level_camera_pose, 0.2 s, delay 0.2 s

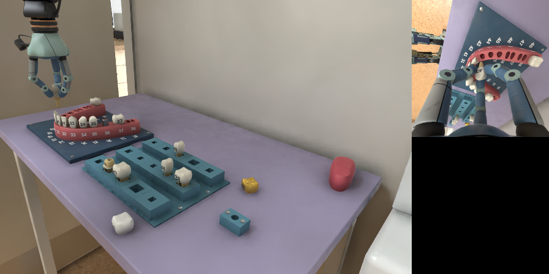R -395 210 757, 0 100 -1, 73 0 68, 16, tips 0 -15 147, 14 8 147, -14 9 147. Base. Camera 335, 1 40 92, 100 -4 0
R401552439500600499573500568016t500500500i500500500m500500500 B500500500

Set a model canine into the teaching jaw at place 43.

R400552440500600501576499565001t500504498i494497497m506498497
